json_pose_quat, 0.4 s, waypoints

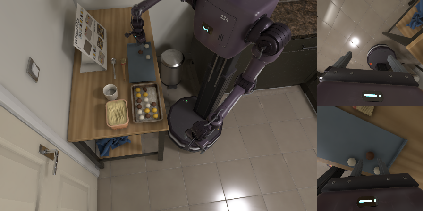R 150 -548 874, 0 0 -100, -16 -99 0, 44. L 423 239 912, 0 0 -100, 0 -100 0, 110. Base. Camera 824 379 2014, -33 -36 -87, -74 68 1
{"right": {"position": [0.150, -0.548, 0.874], "rotation": [0.001, -0.997, 0.079, 0.000], "gripper": 0.044}, "left": {"position": [0.423, 0.239, 0.912], "rotation": [0.002, -1.000, -0.001, 0.002], "gripper": 0.110}, "base": [0.000, 0.000, 0.000]}

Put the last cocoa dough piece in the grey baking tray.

{"right": {"position": [0.149, -0.547, 0.823]}, "left": {"position": [0.423, 0.239, 0.911]}}
